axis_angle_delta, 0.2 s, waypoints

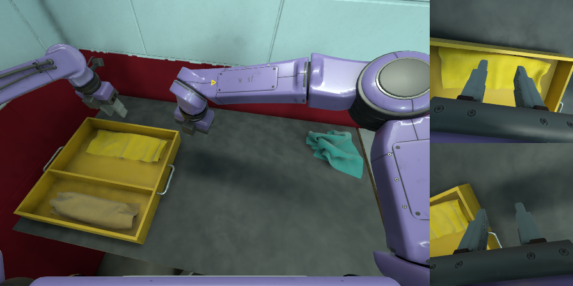R 503 58 152, 18 4 -98, -37 -92 -11, 43. L 602 333 150, 16 -15 -98, -23 -97 11, 42. Base. Head 0 54. Camera 124 0 637, 58 0 -81, 0 -100 0

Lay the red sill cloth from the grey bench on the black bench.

right position: -0.1 0.0 0.0; rotation: -0.40 0.23 0.89 0.5
left position: -0.1 0.0 0.1; rotation: -0.62 0.64 0.46 0.9; gripper: 4.1
base: 0.0 0.0 -10.0
head: -0.2 -0.1
